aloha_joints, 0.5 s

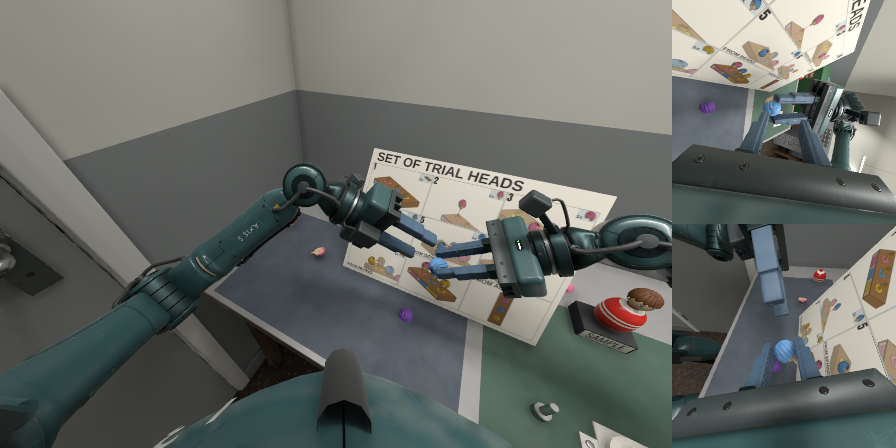R joints 71 88 -77 133 -60 38 -56, 365 -179 166, 28 78 -56, 96 -22 18, 29. L joints 53 14 -50 106 -93 67 -129, 376 -128 200, -15 -88 -46, -28 -41 87, 42. Torso joints 317. Base. Camera 114 2 473, 75 2 -66, 2 -100 0
[0.922, 0.238, -0.869, 1.853, -1.627, 1.176, -2.254, 0.38, 1.235, 1.534, -1.346, 2.315, -1.039, 0.662, -0.982, 0.27, 0.317, 0.000, 0.000, 0.000]

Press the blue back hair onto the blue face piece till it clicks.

[0.889, 0.185, -0.901, 1.770, -1.608, 1.149, -2.353, 0.38, 1.215, 1.630, -1.352, 2.331, -0.933, 0.624, -1.110, 0.24, 0.317, 0.000, 0.000, 0.000]
